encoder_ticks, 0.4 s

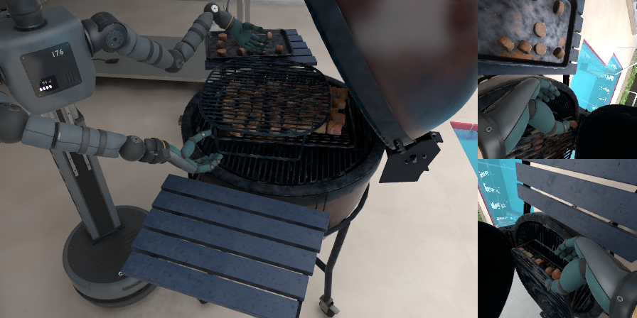R joints 92 -3 -122 73 14 5 -125, 459 258 109, -9 99 5, 43 9 -90, 60, tips 15 9 124, 21 84 125, 4 84 125, -13 85 121, -28 87 109. L joints -6 46 110 71 38 -82 89, 112 764 138, 91 42 -5, 26 -46 85, 60, tips 15 -9 124, 21 -84 126, 3 -85 125, -13 -85 122, -28 -87 110. Torso joints 733. Camera 1102 -167 789, -56 46 -69, 63 78 0
3097,2017,659,2884,2213,2101,630,60,15,9,124,21,84,125,4,84,125,-13,85,121,-28,87,109,1981,2566,3294,2855,2481,1110,3058,60,15,-9,124,21,-84,126,3,-85,125,-13,-85,122,-28,-87,110,733

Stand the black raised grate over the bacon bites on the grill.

done
